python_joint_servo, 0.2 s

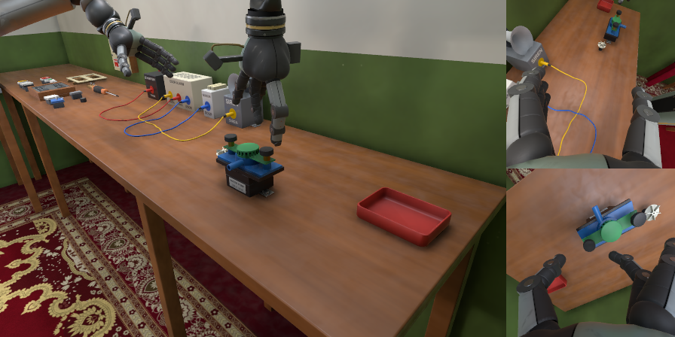R joints 127 32 -122 108 -64 25 89, 523 -151 146, 3 10 -99, 26 96 10, 67, tips 0 -49 145, 23 102 129, 0 36 146, -23 102 129. L joints 20 81 -4 109 -69 37 147, 485 319 190, 24 -77 -59, -93 -37 9, 126, tips 0 76 145, 23 -74 147, 0 -74 147, -23 -74 147. Torso joints 613. Base. Camera 198 -604 335, 49 75 -44, 82 -56 -5
right.servo_j([2.208, 0.566, -2.132, 1.880, -1.113, 0.441, 1.558])
right.gripper.move(0.067)
right.move_thumb(0.000, -0.049, 0.145)
right.move_index(0.023, 0.102, 0.129)
right.move_middle(0.000, 0.036, 0.146)
right.move_ring(-0.023, 0.102, 0.129)
left.servo_j([0.342, 1.418, -0.075, 1.894, -1.198, 0.642, 2.572])
left.gripper.move(0.126)
left.move_thumb(0.000, 0.076, 0.145)
left.move_index(0.023, -0.074, 0.147)
left.move_middle(0.000, -0.074, 0.147)
left.move_ring(-0.023, -0.074, 0.147)
torso.move(0.613)
base.move(0.000, 0.000, 0.000)

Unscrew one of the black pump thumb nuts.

right.gripper.move(0.050)
right.move_thumb(0.000, -0.040, 0.145)
right.move_index(0.023, 0.103, 0.129)
right.move_middle(0.000, 0.028, 0.146)
right.move_ring(-0.023, 0.103, 0.129)
